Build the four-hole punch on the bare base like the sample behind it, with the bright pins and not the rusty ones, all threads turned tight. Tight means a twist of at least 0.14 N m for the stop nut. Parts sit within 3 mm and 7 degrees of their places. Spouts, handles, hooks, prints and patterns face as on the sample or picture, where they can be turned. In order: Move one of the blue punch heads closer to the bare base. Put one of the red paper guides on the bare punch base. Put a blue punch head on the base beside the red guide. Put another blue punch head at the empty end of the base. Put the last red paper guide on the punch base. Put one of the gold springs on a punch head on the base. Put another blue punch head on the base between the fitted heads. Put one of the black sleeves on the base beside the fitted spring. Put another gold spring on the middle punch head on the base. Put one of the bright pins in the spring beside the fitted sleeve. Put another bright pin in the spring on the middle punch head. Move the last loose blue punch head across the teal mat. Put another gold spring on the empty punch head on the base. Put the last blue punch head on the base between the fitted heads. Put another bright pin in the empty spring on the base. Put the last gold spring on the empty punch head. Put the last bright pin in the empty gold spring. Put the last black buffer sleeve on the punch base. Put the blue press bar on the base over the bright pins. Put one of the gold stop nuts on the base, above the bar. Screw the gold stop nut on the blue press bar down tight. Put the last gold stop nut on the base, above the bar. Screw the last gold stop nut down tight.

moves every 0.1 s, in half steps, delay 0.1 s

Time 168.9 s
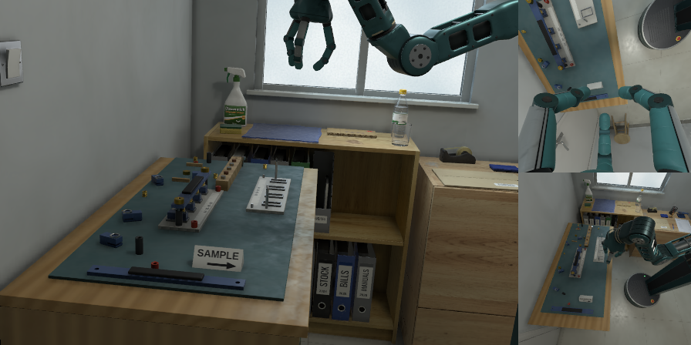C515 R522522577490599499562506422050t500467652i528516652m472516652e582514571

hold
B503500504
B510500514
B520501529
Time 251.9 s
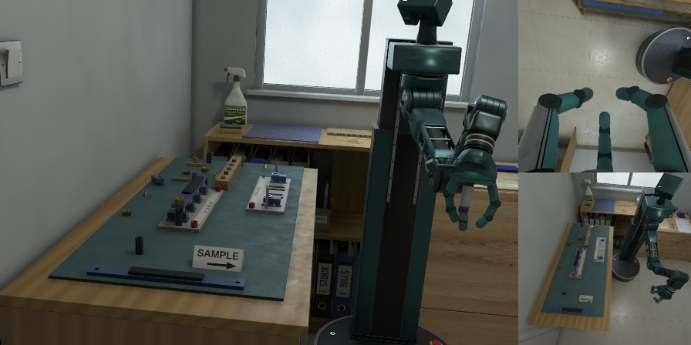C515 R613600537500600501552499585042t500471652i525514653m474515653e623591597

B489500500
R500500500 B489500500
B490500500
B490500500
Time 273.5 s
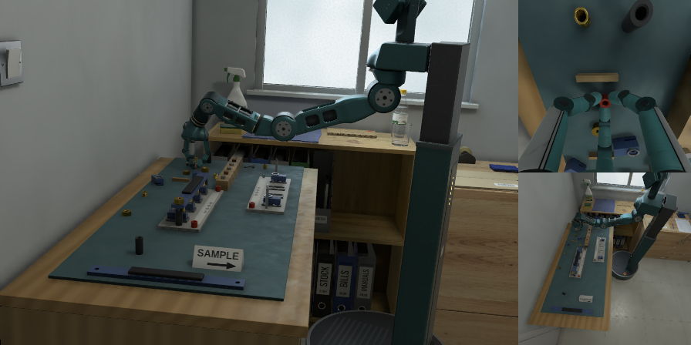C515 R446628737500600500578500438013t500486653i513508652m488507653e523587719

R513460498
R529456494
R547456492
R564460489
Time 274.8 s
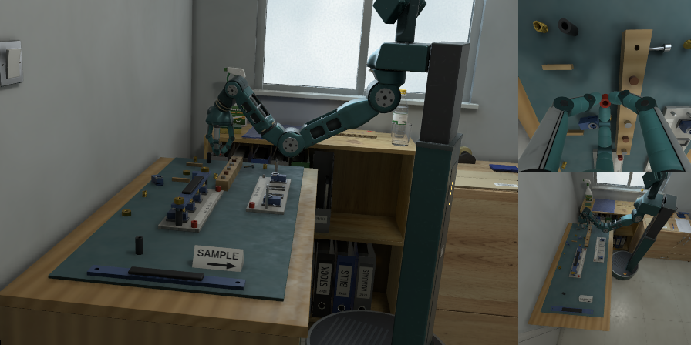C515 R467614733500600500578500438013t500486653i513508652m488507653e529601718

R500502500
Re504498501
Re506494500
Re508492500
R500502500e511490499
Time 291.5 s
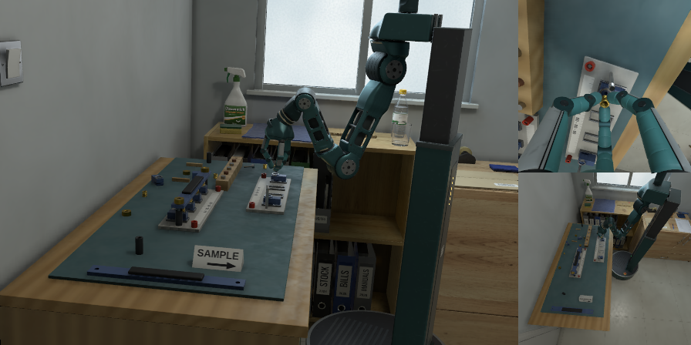C515 R517616698494600502593506465012t500486652i512507653m487507652e573614701

R501512503
R502514501
R500514500
R500512500
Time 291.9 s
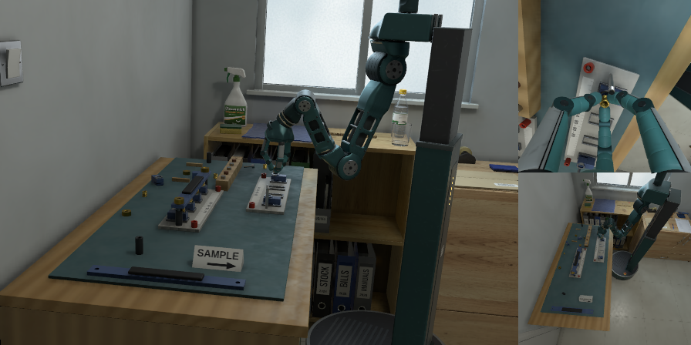C515 R517619698494600502593506465012t500486652i512507653m487507652e576615702

R500508500
hold
hold
hold
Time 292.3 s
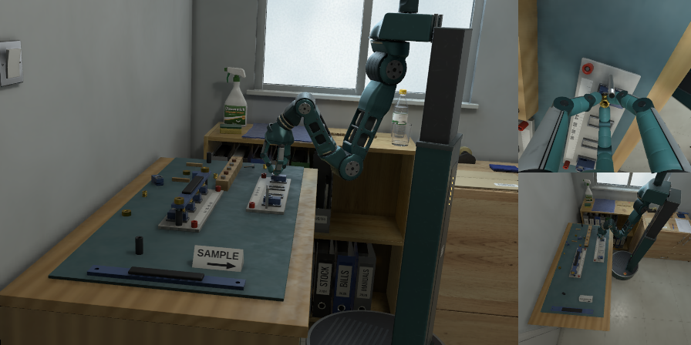C515 R517620698494600502593506465012t500486652i512507653m487508652e576615703

hold
R500500500t500502499i497498498m502498499
Rt500501500i500500501m501500500
R498498499t500499500i501501500m499501500
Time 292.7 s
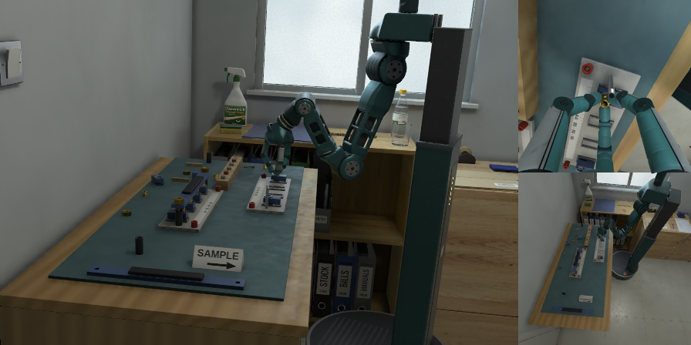C515 R517620698494600502593506465013t500486653i512507653m487508653e576615703

R500496500t500498500i501501500m498501500
R500494500t500497500i502501500m498501500
R500486500t500497500i502501500m497502500
R500470500499500504500t500492500i508505500m493504500
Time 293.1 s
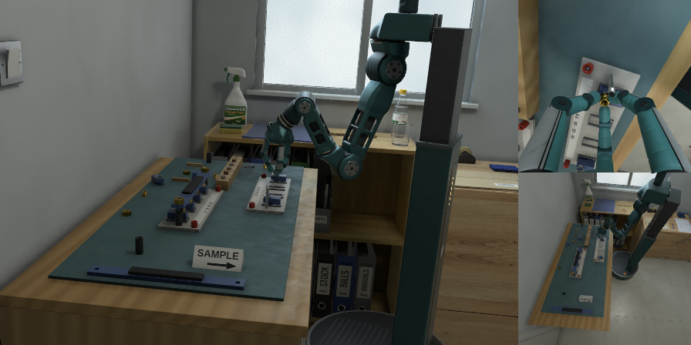C515 R517619698494600502593506465018t500482653i514508654m485509653e575615702

R500456500498500508500t500488500i512507499m489506500
R499448504497502516500t500486500i514508499m488507500
R496446511498504520500
R491454520500506519500i505503500
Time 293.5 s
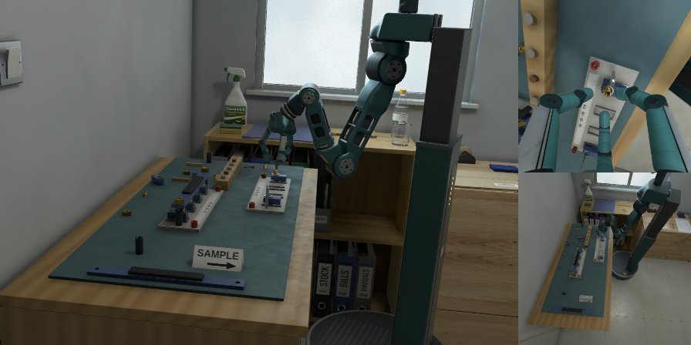C515 R516608699484599500592515463047t500468653i527516652m473516653e570613701

R485466533500510513500
R476472551501516511500
R470474568500522513500
R468478582498526512500
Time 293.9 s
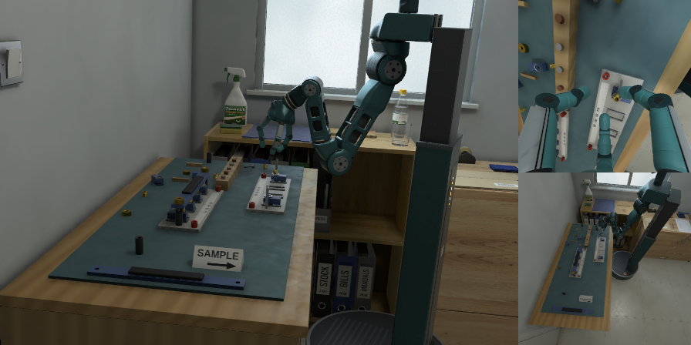C515 R511601709474597503585524453050t500467653i529517653m471517653e566611704

R469484591497528510500
R475490586498524506500
R481496574499520504500
R489500549499514504500
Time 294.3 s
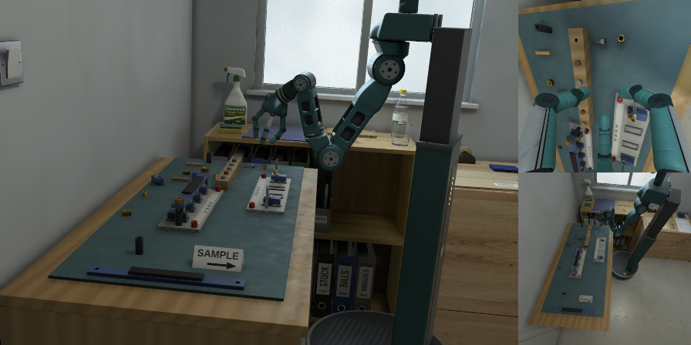C515 R506599726471595505575527440050t500467653i529517653m471517653e562610710

R494502525499508502500
R500502508
hold
hold
R500500500 B499500496
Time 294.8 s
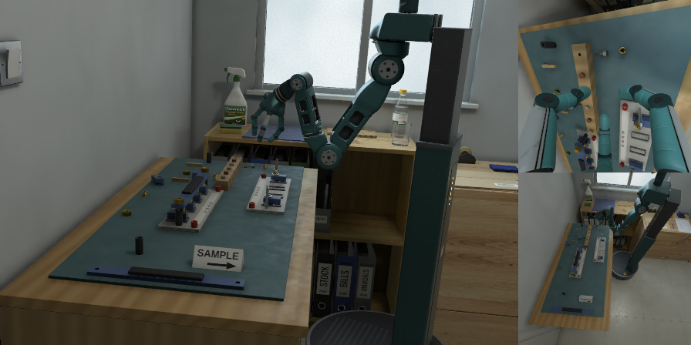C515 R505599731470595506572527436050t500467653i529517653m471517653e562609714

B498500485
B495500469
B493500453
R503498503 B490500441
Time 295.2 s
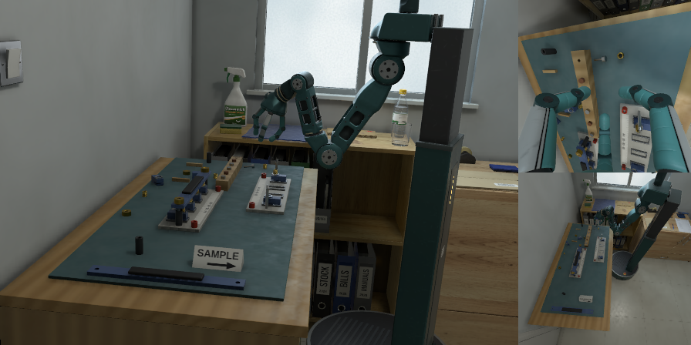C515 R508599737471595508568527431050t500467653i529517653m471517653e565609717

B489501433
B489501429
R500500500 B489501430
B489501436
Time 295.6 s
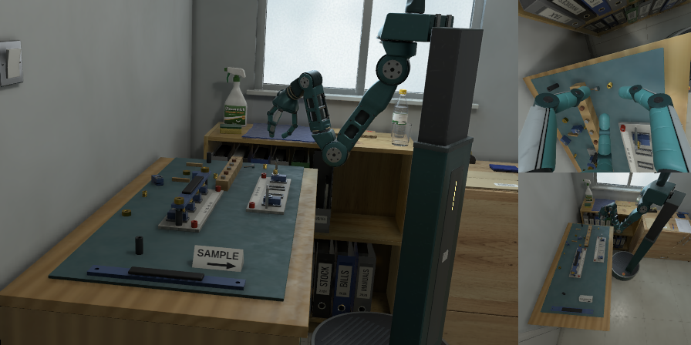C515 R520599755472595513555527421050t500467653i529517653m471517653e571609724

B491501444
B493500455
B495500469
R496502499 B497500486
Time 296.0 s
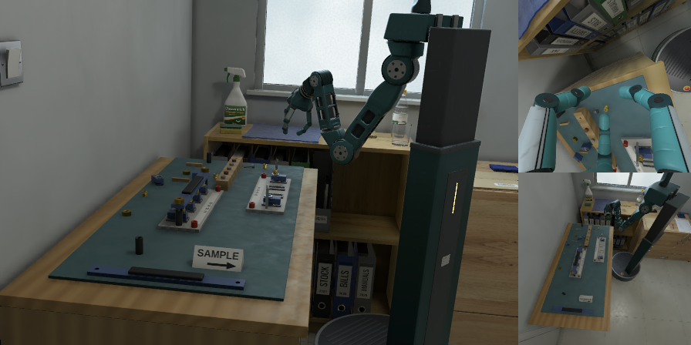C515 R535599770475595518539527412050t500467653i529517653m471517653e580609731

R497500497 B496500503
B488500519
B477499534
R502498492 B466499548
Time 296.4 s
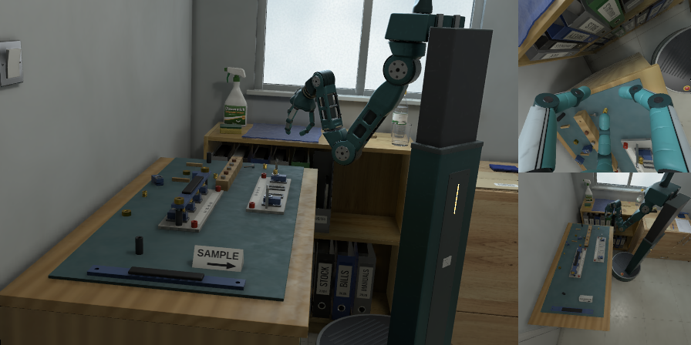C515 R535600766475595517541526413050t500467653i529517653m471517653e582609725

B458498559
B451497567
R501498498 B448497573
B447496573
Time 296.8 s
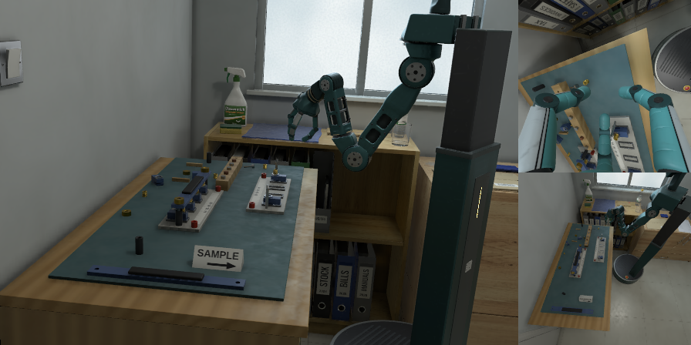C515 R536599738473595513554527420050t500467653i529517653m471517653e588609707

B448496573
B450497568
B456497559
B464498550
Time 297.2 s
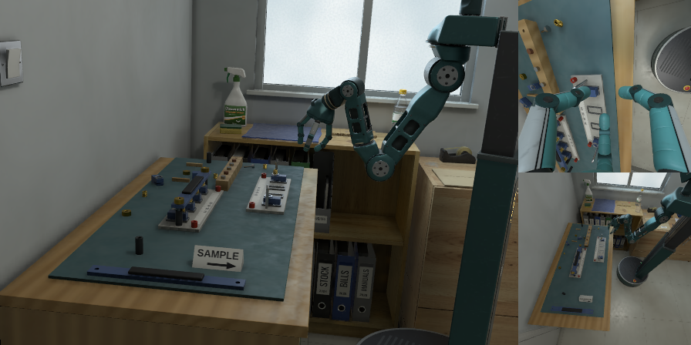C515 R546599697470595507571527435050t500467653i529517653m471517653e605609677

R498502506 B473499537
B483499522
B494499510
R496502505 B508499507
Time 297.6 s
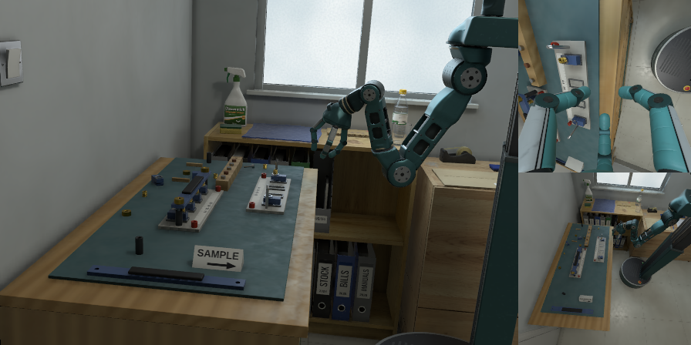C515 R554599681469595504577527443050t500467653i529517653m471517653e612609669

B522500513
B536500526
R492504500 B547501535
B556502541
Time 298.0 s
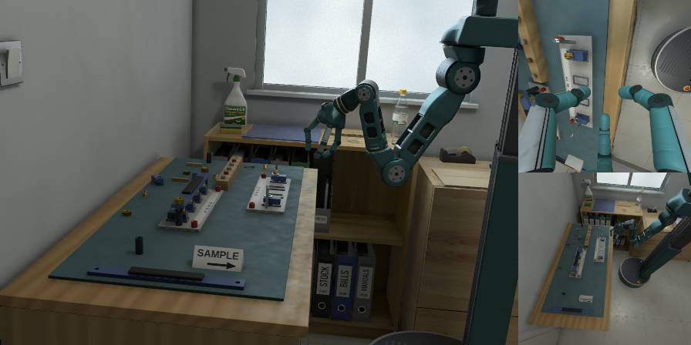C515 R543599680469595502580527446050t500467653i529517653m471517653e598609671

B560502544
B562502544
B560502543
B555502540
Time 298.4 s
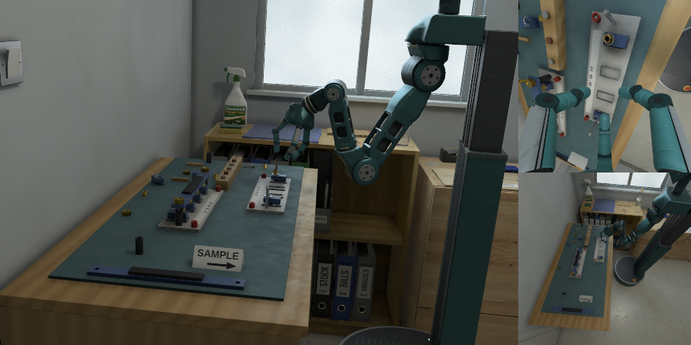C515 R517599672469595498586527456050t500467653i529517653m471517653e573609670

B546502533
B534501525
B520501514
R508496502499500502500 B508500505
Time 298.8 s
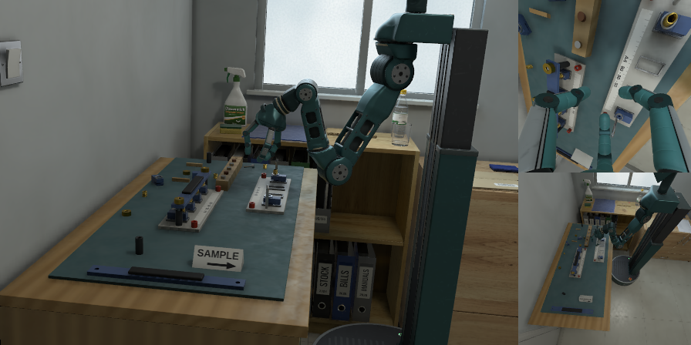C515 R499600664470595496590526464050t500467653i529517653m471517653e558609668

hold
hold
hold
hold
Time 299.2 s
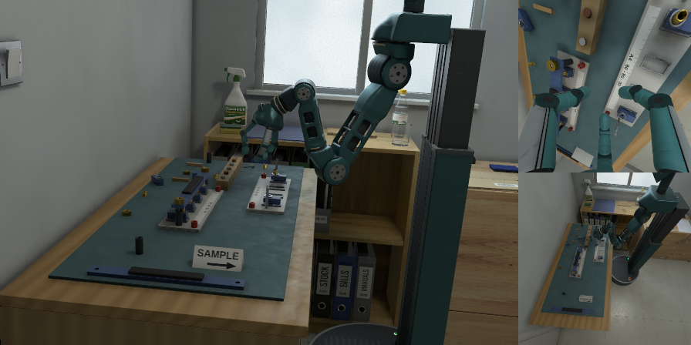C515 R499599664469595495590527465050t500467653i529517653m471517653e558609668

hold
hold
hold
R500494500
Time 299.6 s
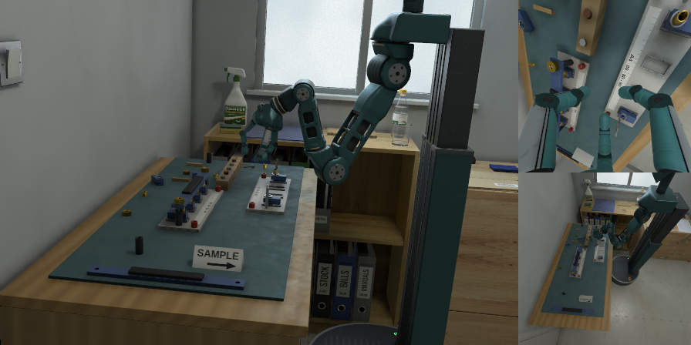C515 R499599664469595495590527465050t500467653i529517653m471517653e558609668

R497490501500502500500
R486484510497510497500
R474482521495518494500
R454490540493532489500
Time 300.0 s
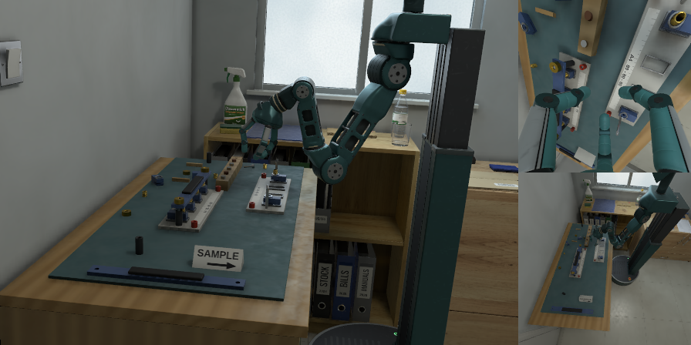C515 R497597666470595495588525460050t500467653i529517653m471517653e553606668

R437504554490546486500
R426516563488554484500
R423524566490556484500
R422532568492556485500
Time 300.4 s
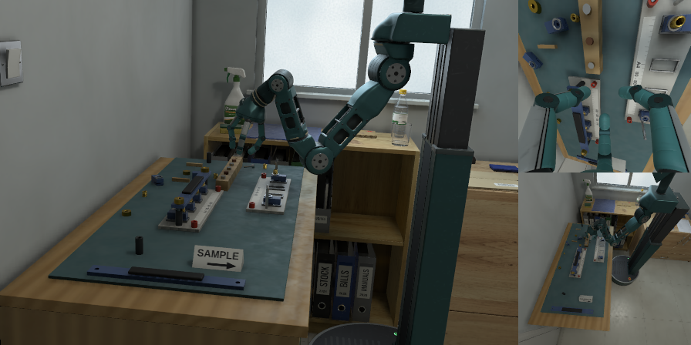C515 R484598677480598496572512431050t500467653i529517653m471517653e542599672

R425538566494554486500
R427542565496552486500
R430544564497550489500
R433548561499546489500
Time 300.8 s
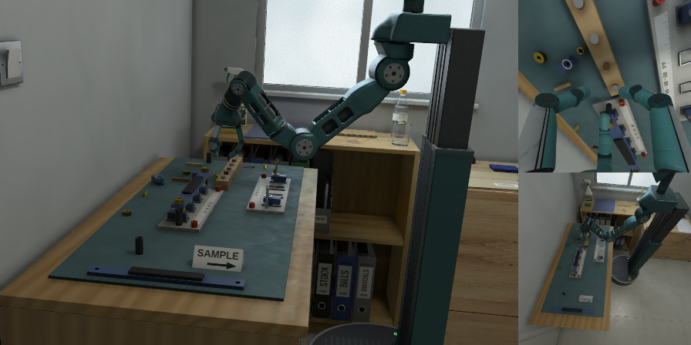C515 R468607692491600498540502408050t500467653i529517653m471517653e531589678

R438548556501542490500
R447546548500536492500
R454542538502530494500
R469534526501520496500
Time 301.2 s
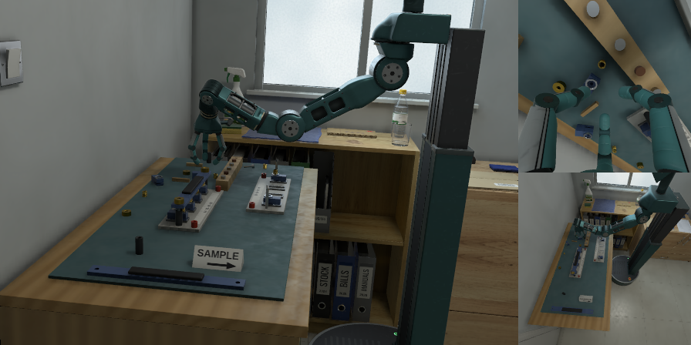C515 R456617703498600499512499401050t500467653i529517653m471517653e522574683

R483522514501510498500
R494510505500504500500
hold
hold
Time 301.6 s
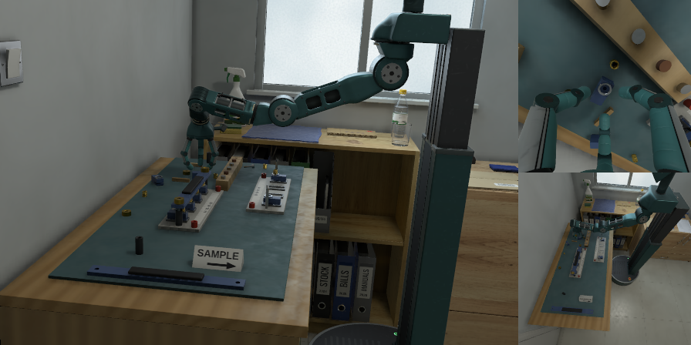C515 R453621706500600500504500400050t500467653i529517653m471517653e519568684

hold
R498512499502498501500
R499522497
R501530498500498500500
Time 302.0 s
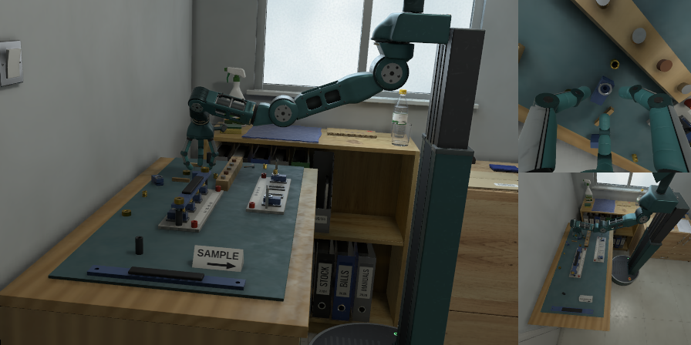C515 R453622706500600500505500400050t500467653i529517653m471517653e519569684

R500532500500498500500
R500526500
R500514500
R500506500
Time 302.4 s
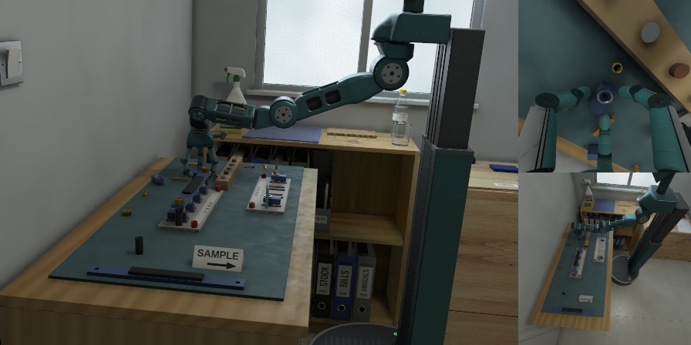C515 R453628706500600500506500400050t500467653i529517653m471517653e520569684

hold
hold
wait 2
Rt500506500i495497500m505497500
hold
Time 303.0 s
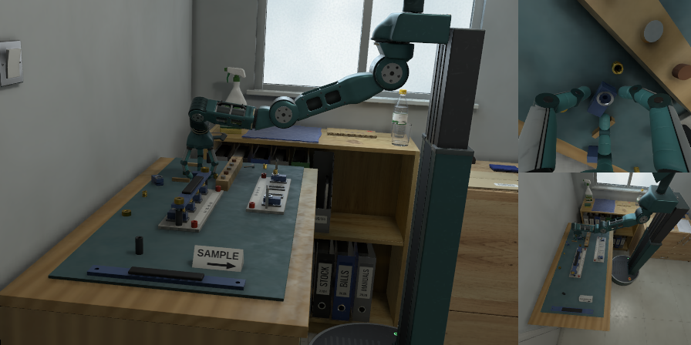C515 R453628706500600500506500400048t500468653i528516653m472516653e520569684

Rt500506500m505497500
Rt500506500i495497500m505497500
Rt500506500i495497500m505497500
Rt500503500i495497500m505497500
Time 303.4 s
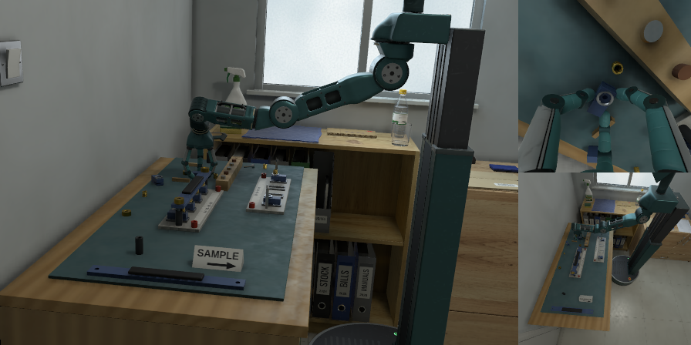C515 R453628706500600500506500400035t500475653i522513653m477513653e520569684

Rt500500499i500500499m506497499
Rm506496499
Rt500503499i498499499m502499499
Rt500508498i493496498m504498498
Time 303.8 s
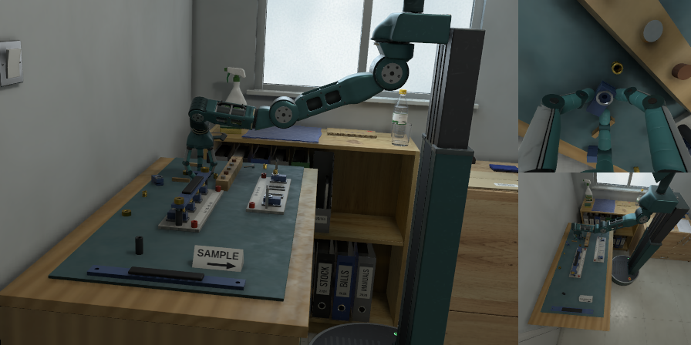C515 R453628706500600500506500400033t500474653i522513652m481511653e520569684

Rt500510497i491494497m506497497
hold
Rt500508497i494496498
Ri495496498m506496497
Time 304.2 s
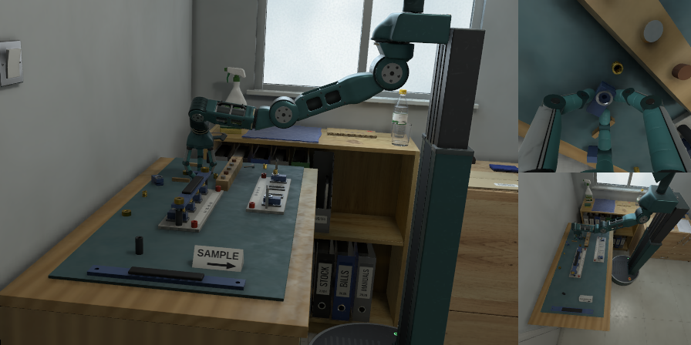C515 R453628706500600500506500400029t500475653i519511652m482511652e520569684

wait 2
R500496500i496496498m505496498
R502488501i496496498m504496498
R503476499499504502500i496496498m504496498
R503464497501512504500i496495498m504496498
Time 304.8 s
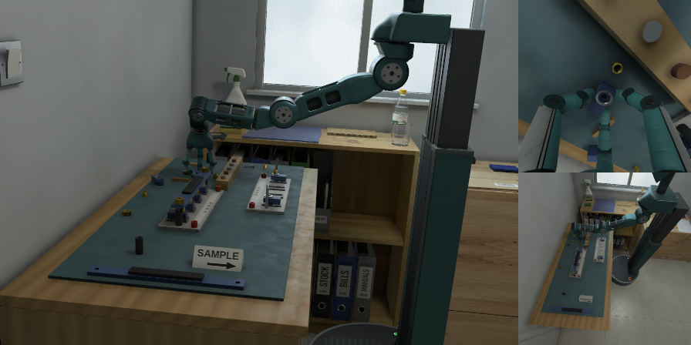C515 R453627706500600500505500400029t500474653i519511652m482510652e520570684

R507460492501526511500i496495498m504496498
R508464488500542515500i496495498m504496498
R507474485498556520500i497495498m504496498
R498480485495564523500t500509497i497495498m503496498
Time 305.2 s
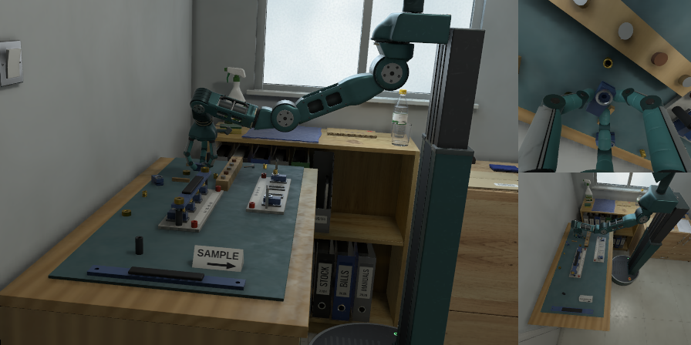C515 R454619704491600501482500402029t500474653i519511652m482510652e521573682

R490486486492566525500i497495498m503496498
R479484487488568526500i497495498m503496498
R468486488483568526500i497495499m503495499
R459486491481566528500i497495499m503495499
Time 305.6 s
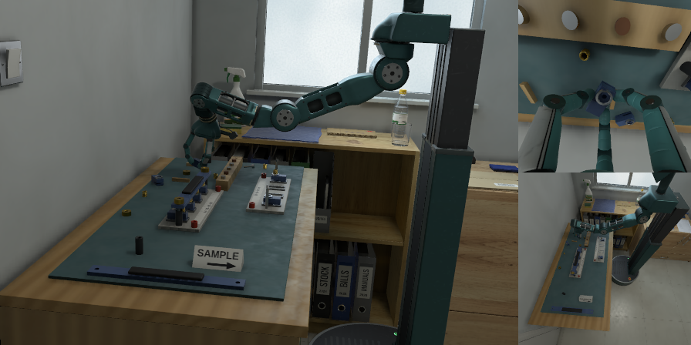C515 R450616701473596503438485423029t500474653i519511652m482510652e519569683

R454488492478566529500i497495498m503495498
R453490489474566530500i497494498m503495498
R456490488470564528500i497495498m502495498
R462490488469562526500i498495498m502495498
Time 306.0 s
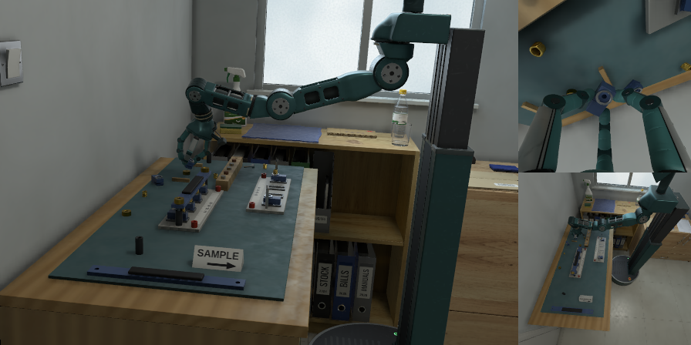C515 R440614699455589505416460464029t500474653i518511652m482510652e516561685

R473490487465560525500i498495498m502495498
R484492484461560523500i498495498m502495498
R501494484457558522500i498495499m502495499
R518494483455558522500i498495499m502495499
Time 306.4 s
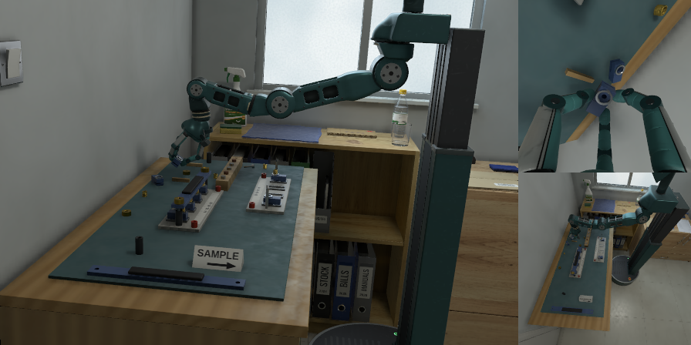C515 R434612695442581506420442516029t500474653i519511652m482510652e519568688

R538496480454556521500i498495499m502495499
R553494477452554519500i498495498m502495498
R570494476452554512500i498495498m502495498
R583492476450552505500i498495498m502495498
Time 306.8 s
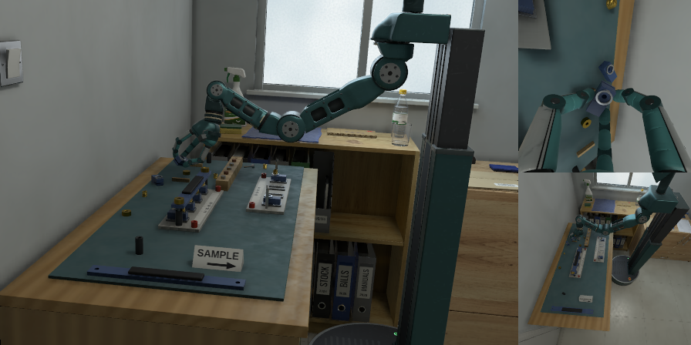C515 R443611691433574505445447564029t500474653i518511652m482510652e533589690

R595492478451552497500i498495498m502495498
R601492479451554489500i498495499m502495499
R603496480454554481500i498495499m502495499
R602498482457554476500i498495499m502495499
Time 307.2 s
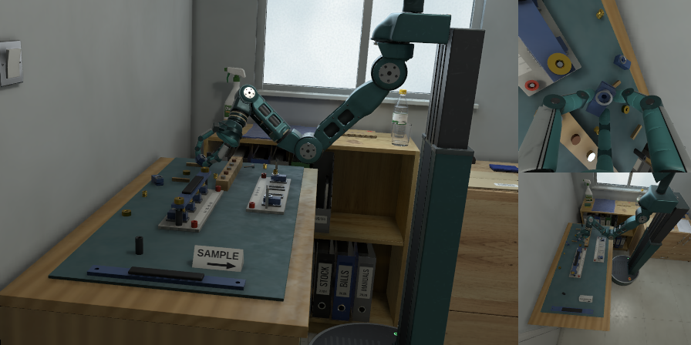C515 R464610686438579503476477594029t500474653i519511652m482511652e548603690

R600502483460556473500i498495498m502495498
R593504485463558470500i498495498m502495498
R584506487468560467500i498495498m502495498
R571506487473560466500i498495499m502495499
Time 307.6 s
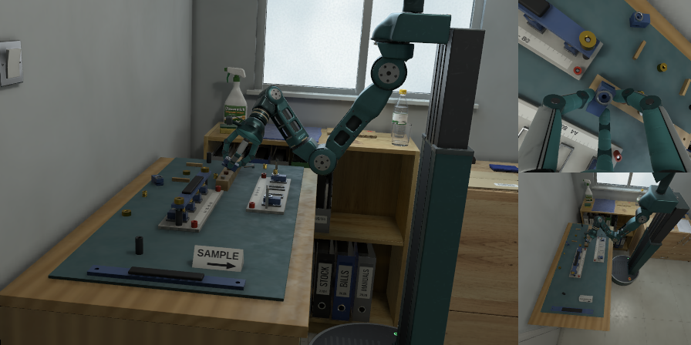C515 R485611682457590501516506599029t500474653i518511652m482511652e557609688

R555506490478556470500i498495499m502495499
R540506492485548474500i498495499m502495499
R523504495491530482500i498495498m502495498
R509502497495516490500i498495498m502495498
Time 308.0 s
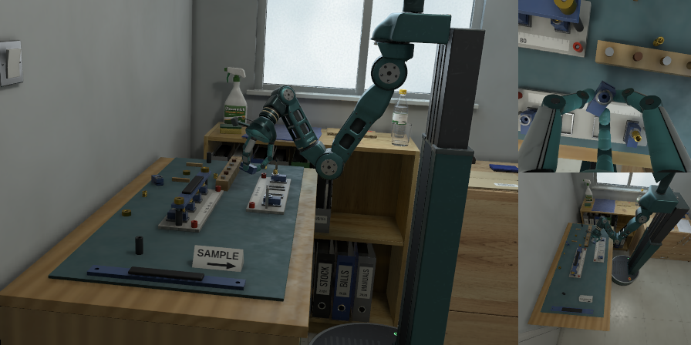C515 R497613680477597500553512584029t500474653i519511652m482511652e560611686

Ri498495498m502495498
R500498500i498495498m502495498
Ri498495499m502495499
Ri498495499m502495499
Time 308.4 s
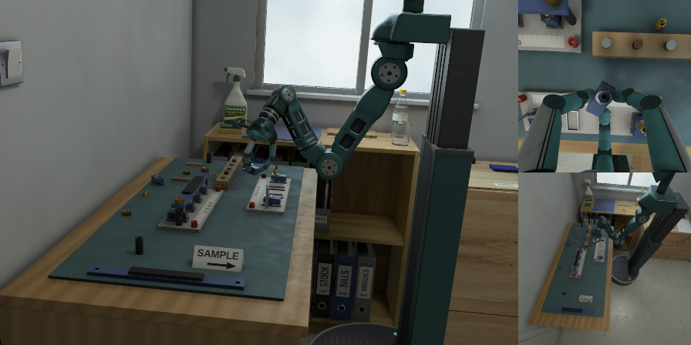C515 R497613680479598500557512581029t500474653i519511652m482511652e560610686

Ri498495499m502495499
R500500500i498495498m502495498
Ri498495498m502495498e509494497
Ri498495498m502495498e518488497
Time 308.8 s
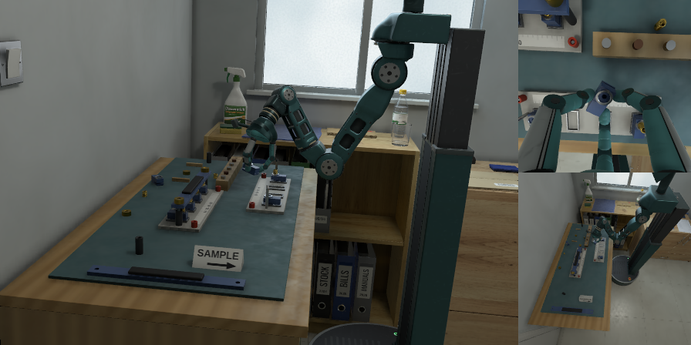C515 R497613680479598500557512581029t500474653i519511652m482511652e560610686

R502500501i498495499m502495499e523484495
R502502501i498495499m502495499e525480495
Ri498495499m502495499e527476494
Ri498495498m502495498e529472494
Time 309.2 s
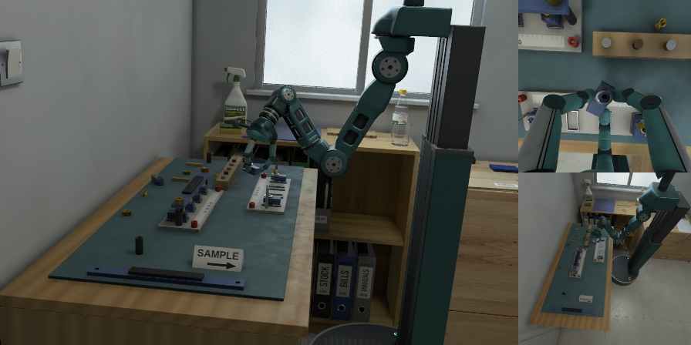C515 R497613680479598500557512581029t500474653i519511652m482511652e565606685

Ri498495498m502495498e529470494
Ri498495498m502495498e527470494
Ri498495498m502495498e525470495
Ri498495499m502495499e523472495
